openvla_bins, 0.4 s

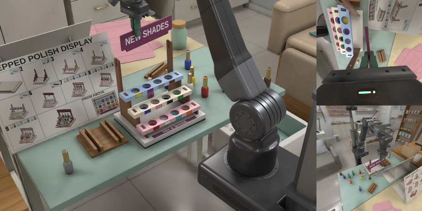R -82 -274 1444, 4 81 58, -68 -40 61, 5. Base. Camera 921, -3 -81 -58

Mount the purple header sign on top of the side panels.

120 137 60 129 147 143 0 128 128 128
